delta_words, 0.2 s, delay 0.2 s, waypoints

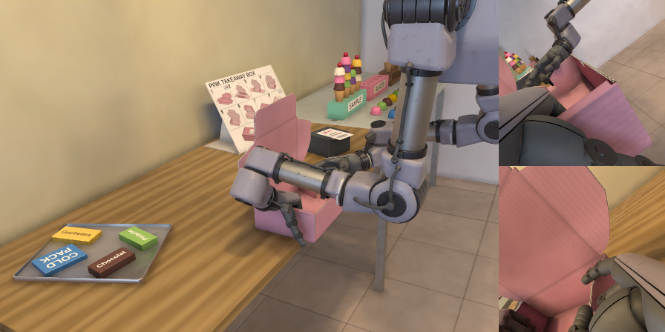R 183 537 1203, -52 22 -82, -83 9 55, 16, tips 24 44 94, 26 110 121, 5 41 64, -11 38 58, -27 36 54. L 78 590 1033, 17 97 15, -57 22 -79, 41, tips 73 6 111, 21 -50 122, 5 -50 118, -11 -49 117, -29 -49 106. Base. Camera 1387, -2 37 93, 100 6 0

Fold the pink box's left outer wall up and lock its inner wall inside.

R right 2 down 4 near 1 tipnear 1 tipright 1 open 1t500500500i500499500m500500500r500500500l499500500 L left 1 near 1 tipnear 1 close 12t500500500i499514492m500512490r501510493l501507496 B500500500
